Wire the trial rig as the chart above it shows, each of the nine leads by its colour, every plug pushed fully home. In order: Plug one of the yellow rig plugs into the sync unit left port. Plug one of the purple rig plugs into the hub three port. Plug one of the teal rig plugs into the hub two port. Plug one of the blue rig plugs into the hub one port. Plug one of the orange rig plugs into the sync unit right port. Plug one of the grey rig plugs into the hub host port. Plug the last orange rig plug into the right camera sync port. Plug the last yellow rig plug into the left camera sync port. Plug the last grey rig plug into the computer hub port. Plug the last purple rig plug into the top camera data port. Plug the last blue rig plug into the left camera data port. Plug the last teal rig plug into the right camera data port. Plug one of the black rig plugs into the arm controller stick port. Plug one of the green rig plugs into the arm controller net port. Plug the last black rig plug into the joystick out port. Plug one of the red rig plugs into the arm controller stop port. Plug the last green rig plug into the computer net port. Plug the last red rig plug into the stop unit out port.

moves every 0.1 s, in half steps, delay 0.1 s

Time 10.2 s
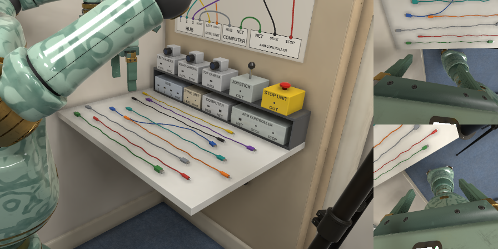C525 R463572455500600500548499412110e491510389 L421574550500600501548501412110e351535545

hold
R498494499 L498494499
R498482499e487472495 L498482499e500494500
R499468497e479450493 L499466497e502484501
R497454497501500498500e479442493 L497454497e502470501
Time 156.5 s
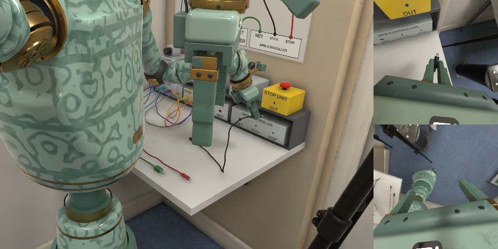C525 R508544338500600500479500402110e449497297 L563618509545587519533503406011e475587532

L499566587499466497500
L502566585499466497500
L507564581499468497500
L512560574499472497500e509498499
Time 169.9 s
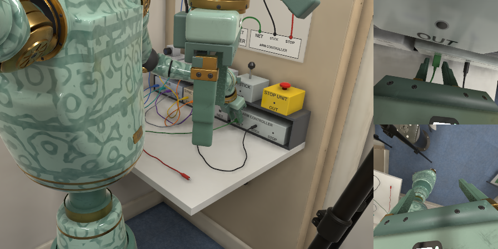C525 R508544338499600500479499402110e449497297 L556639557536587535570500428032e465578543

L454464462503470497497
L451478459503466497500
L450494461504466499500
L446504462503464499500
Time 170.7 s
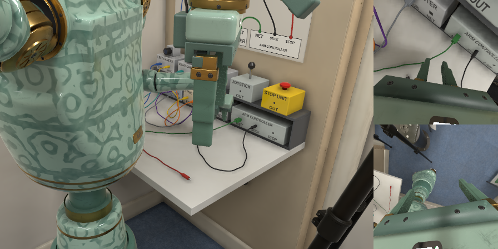C525 R508544338499600500479499402110e449497297 L536634541519584550594499466029e454592525

L439506462497464501500
L443510463497464503500
L446520466497464503500
L454538475497466501500
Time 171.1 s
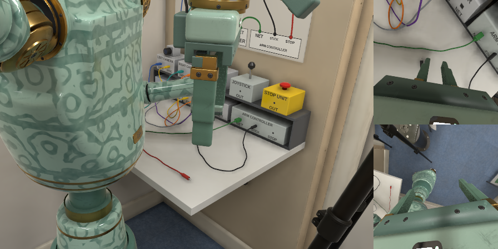C525 R508544338499600500479499402110e449497297 L521636532503586551600499496029e447599505

L463552485499470502500e490504473
L477552498499480502500
L489542507500488500500
L496524505
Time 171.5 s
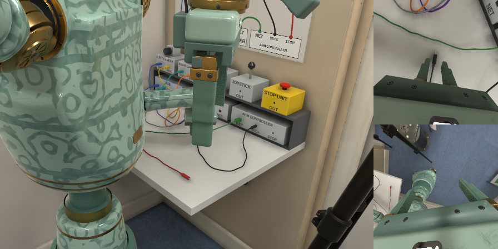C525 R508544338500600500479499402110e449497297 L515646530493586550599500515029e446599503

hold
hold
hold
L499510504498504499500
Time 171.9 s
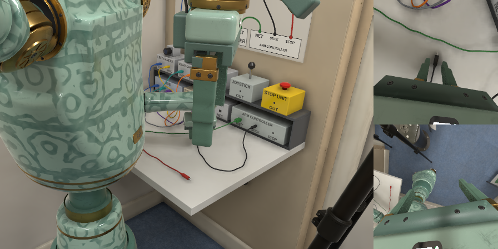C525 R508544338500600500479500402110e449497297 L515648530492586550599500516029e446599503

L500518506498506499500
L500518506500504500500
L501512504
L499508502
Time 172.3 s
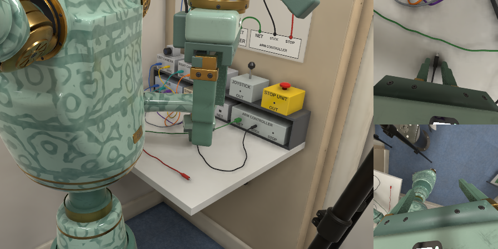C525 R508544338499600500479499402110e449497297 L515652531493587550599500513029e446598505

L500506500
hold
hold
L500502500500500500471
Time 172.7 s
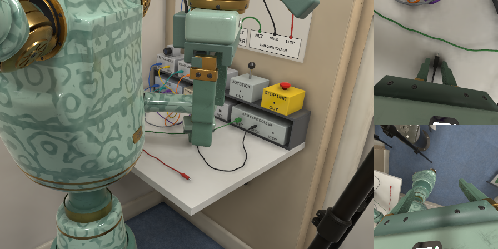C525 R508544338500600500479500402110e449497297 L515652531494586550599500513029e446598506

hold
hold
hold
hold
hold
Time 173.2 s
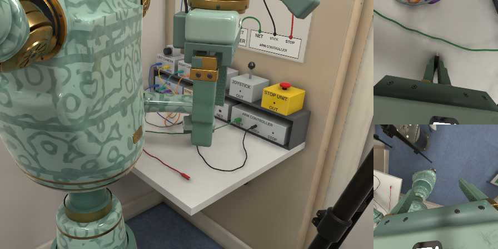C525 R508544338500600500479500402110e449497297 L514652531493586550599500513011e446598506

L502476501498504499500e498498506
L506448502497510501500e495498502
L516426503497516501500e503502497
L527414503497524503500e517506495
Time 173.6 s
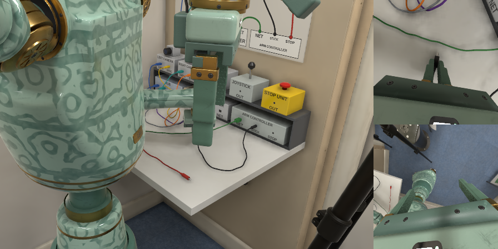C525 R508544338499600500479499402110e449497297 L516643531497587549600500506011e445598506

L538414507496530505500e532506501
L547420512494532504500e543504505
L546430520492534504500e547502512
L544438526490534503500e546500520
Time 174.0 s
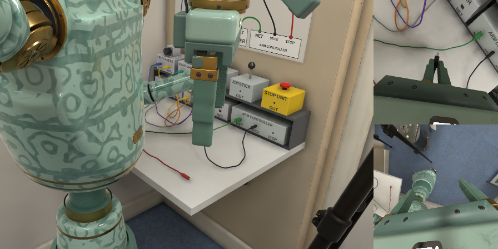C525 R508544338499600500479499402110e449497297 L525625534506590544598503481011e453599507

L539444533490534503500e543496528
L537446539491534501500e539490535
L535454540494534498500e526484547
L535464538499534497500e513478558
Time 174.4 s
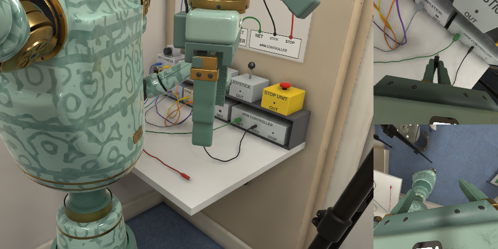C525 R508544338499600500479500402110e449497297 L534614542515592535590502456011e461597515

L535474538504534495500
L538484537507534492500
L544496539508532490500
L547506540510528489500
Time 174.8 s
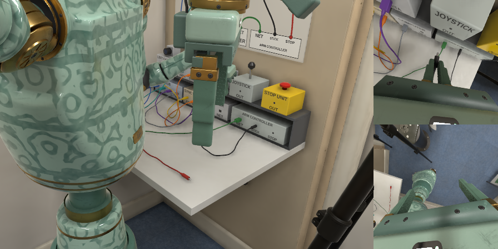C525 R508544338500600500479500402110e449497297 L542610550528590534576501435011e461590529

L545512535510522491500
L535514527507514492500
L521512518
L511506510
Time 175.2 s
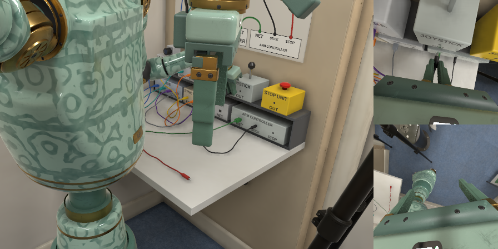C525 R508544338499600500479500402110e449497297 L550613556536587534568501427011e461587533

L505502504
hold
hold
L504498506
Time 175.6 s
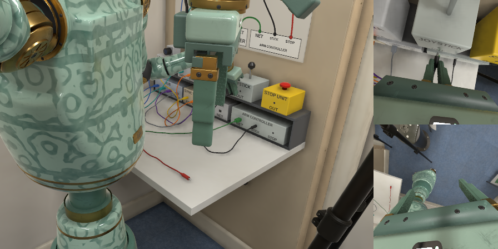C525 R508544338499600500479499402110e449497297 L551613557536587535568501427011e462587534

L509498510
L509498510
L507500509
L509498510
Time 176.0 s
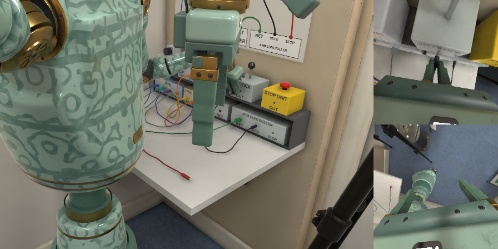C525 R508544338499600500479499402110e449497297 L553613559536587535568501427011e464586534

L509498510
L511498512500500500500
L514498515
L516500516
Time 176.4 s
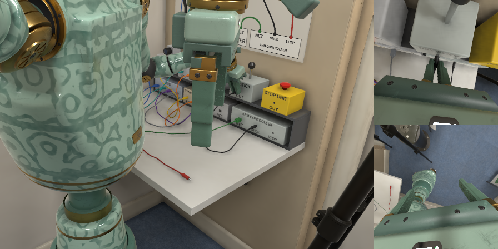C525 R507544338500600500479500402110e449497297 L554613560535588533568500426011e466585535

L517500519
hold
hold
hold
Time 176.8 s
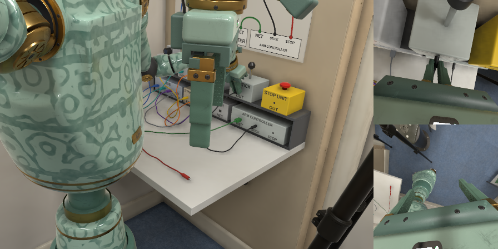C525 R507544337500600500479500402110e449497297 L555613561535588533568500426011e467585536

L504498506
L497498501504500495516
L496498499503500497500
hold
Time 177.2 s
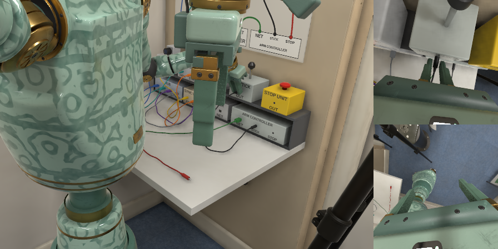C525 R508544338499600500479499402110e449497297 L555613561536587534568501426027e466585535

hold
hold
hold
L493478491500506500500
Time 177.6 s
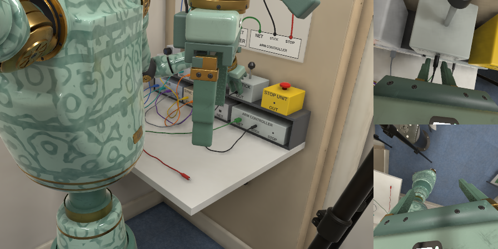C525 R508544338499600500479499402110e449497297 L555613561536587534568501426027e465585535

L484454479498514499500
L472450467499524497500
L465460456499532497500
L462480451498536499500
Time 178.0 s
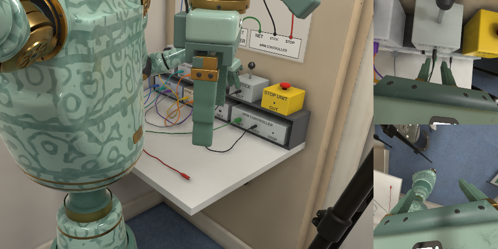C525 R508544338499600500479500402110e449497297 L549604554543586527554499416027e459584537

L462498446496536501500
L462514444496536501500
L462524444498536499500
L463534442498536499500
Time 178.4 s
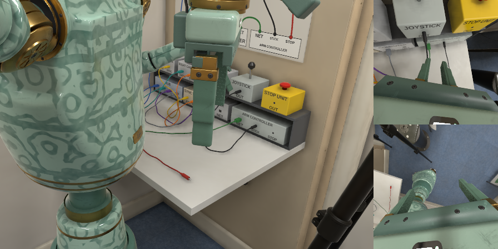C525 R508544338499600500479499402110e449497297 L541606542548587513530498405027e447585534

L463540442498536499500
L462546440498536499500
L463550438498536499500
L463552436498536499500
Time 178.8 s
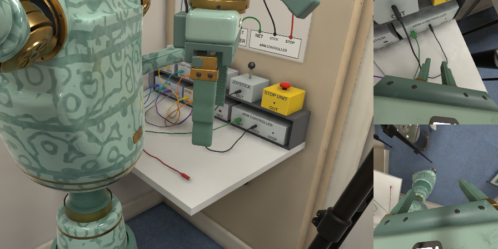C525 R508544338499600500479499402110e449497297 L533616528550586498502497400027e435585528

L461554431500536500500e456502463
L458554426500536500500e458500462
L458550421500536500500e460496469
L455544416500536500500e461492471
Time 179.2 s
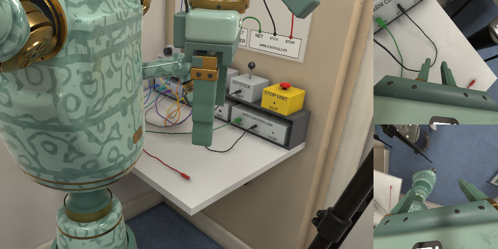C525 R508544338499600500479499402110e449497297 L524628512548586485475497403027e425585520

L450538412500534500500e463490472
L449530412500534500500e463490472
L449524412503534499500
L449524410503534499500
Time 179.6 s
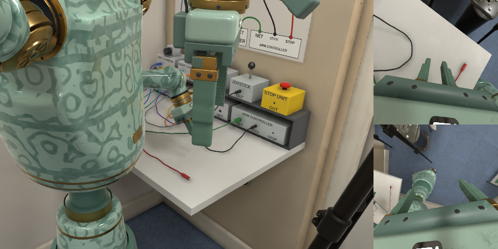C525 R508544338499600500479499402110e449497297 L515634495544586475453498412027e419584515

L451526411500532500500
L457536417500532500500
L467544427502530501500e497506480
L482544449502522501500e507512486
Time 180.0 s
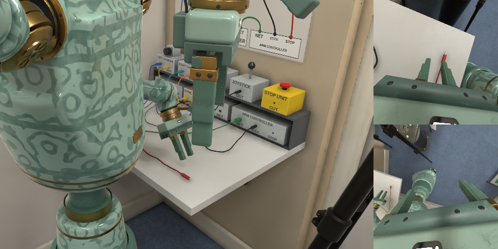C525 R508544338500600500479499402110e449497297 L504643474536587465431500428027e414583509

L493538472500514500500e512512496
L500522489
L501506498500502500500
hold
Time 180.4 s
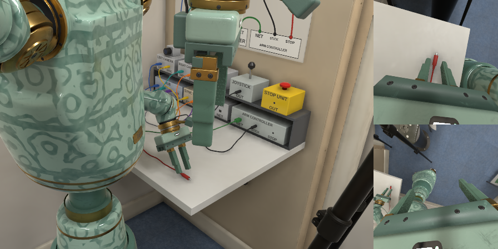C525 R508544338499600500479499402110e449497297 L503648470534587463426500433027e416584508

hold
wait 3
L501500503
hold
hold
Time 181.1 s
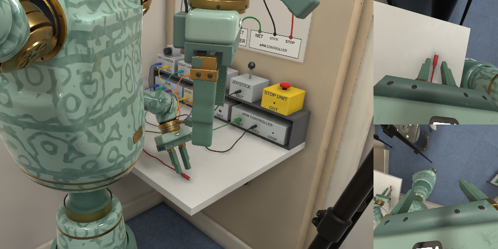C525 R508544338499600500479499402110e449497297 L504648470534587463426500433027e416584508

hold
L503508497
L506518494
L506518496
L503514497
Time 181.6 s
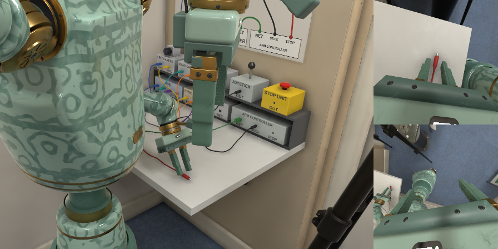C525 R508544338499600500479499402110e449497297 L505651470534587463426500433027e418586507

L501510498
L500506500
hold
hold
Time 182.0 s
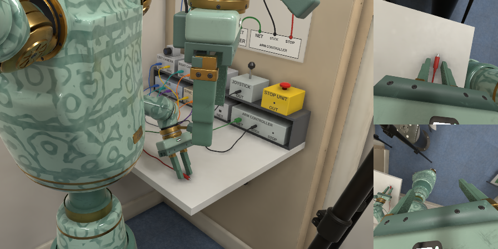C525 R508544338500600500479500402110e449497297 L505653469534587463426500433027e418586507

L500502500500500500473
hold
hold
hold
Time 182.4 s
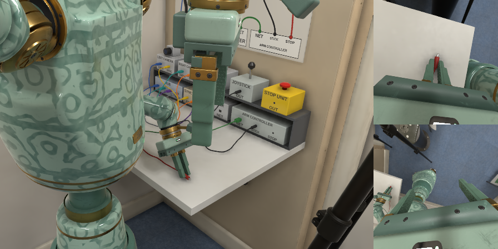C525 R508544338500600500479500402110e449497297 L505653469534587463426500432011e418586507

hold
hold
L504476499
L513450498498500499500
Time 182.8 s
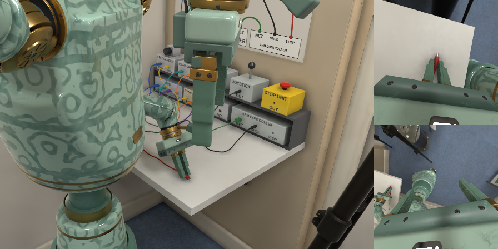C525 R508544338499600500479500402110e449497297 L505651469534587463426500433011e418586507

L533436497e518512502
L554430498498500499500e542526502
L573432498498498499500e566536506
L583440500496498499500e584538509
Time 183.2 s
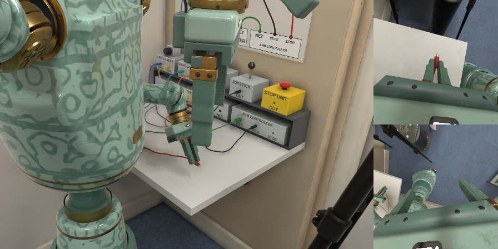C525 R508544338500600500479499402110e449497297 L516636469535586462427500432011e427591509

L587444501496498499500e593536507
L587444501499498497500e597530507
L584442502499498497500e599522508
L582438503497496497500e599514508
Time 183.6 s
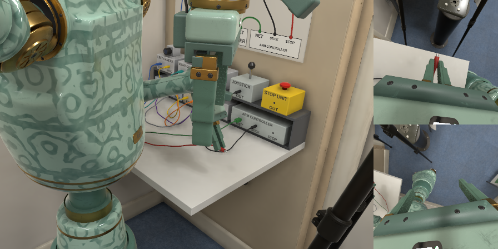C525 R508544338500600500479499402110e449497297 L535624469537585462428500431011e448597510

L580436503497496497500e599508508
L580434503499496497500e601500508
L578434502499496497500e601490508
L577434504499496497500e600484506
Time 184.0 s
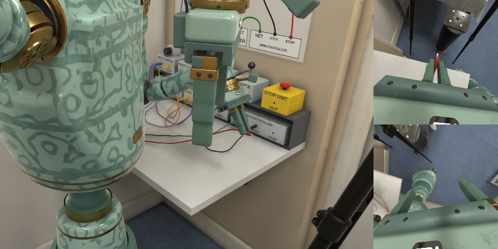C525 R508544338500600500479499402110e449497297 L553609470539584462430500428011e471597512

L579436505497498497500e597478502
L580436503497498497500e594472499
L578438502499496497500e590468498
L570442501e580466495
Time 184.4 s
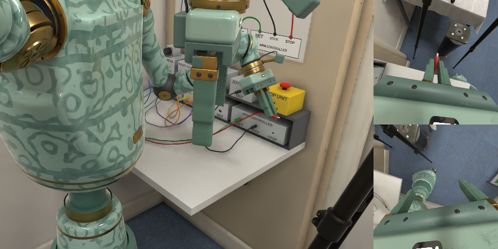C525 R508544338500600500479499402110e449497297 L570595471541583461432500427011e492591512

L554452502499498497500
L538466501
L517482500
L504494501
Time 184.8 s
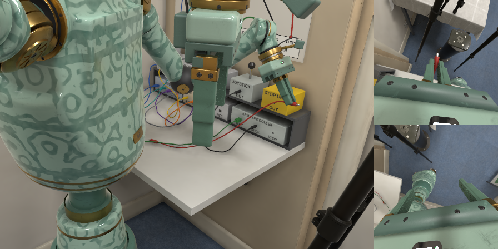C525 R508544338499600500479499402110e449497297 L579588471542582461432500426011e501586512

hold
hold
hold
hold
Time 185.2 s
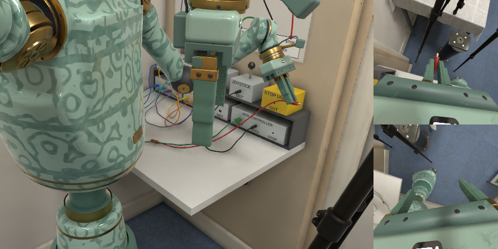C525 R508544338499600500479499402110e449497297 L579588471543582461433500426011e501586512

hold
hold
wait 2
L492500523496502499500
L485504548491500497500
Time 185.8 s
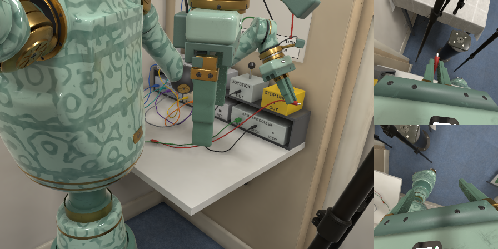C525 R508544338499600500479500402110e449497297 L579588471542582461432500426011e500587513

L479518567486494493500e440526519
L475534578485488488500e420536504
L477552577486482486500e410540485
L483564572489474488500e412540467
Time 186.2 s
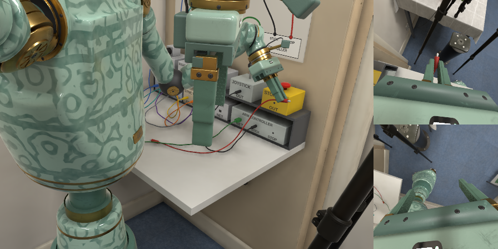C525 R508544338500600500479500402110e449497297 L574593487550574455436496423011e484594514

L490576569494468487500e423536454
L498582565496468488500e435528445
L506586561497466490500e454520445
L513588558498466493500e473514450
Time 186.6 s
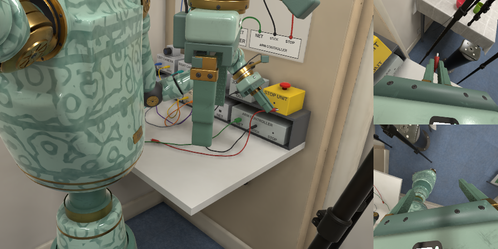C525 R508544338500600500479500402110e449497297 L573610501565566464454496411011e470600504

L519588553501464496500e491510454
L525584549502462501500e505506455
L523574542503462503500e517504457
L522562533504464508500e524502457
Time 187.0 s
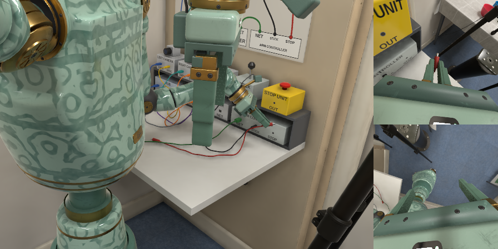C525 R508544338500600500479499402110e449497297 L577629513574565482479496402011e470601495

L518548526503464510500
L515536518502464511500
L509524512500466513500
L506516508499466515500
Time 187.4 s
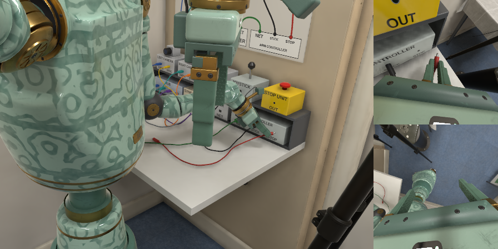C525 R508544338500600500479499402110e449497297 L581639519570571503506498400011e476601487

L503508503499466515500
L500502500499466515500
L498498499497468516500
L498496499495468515500
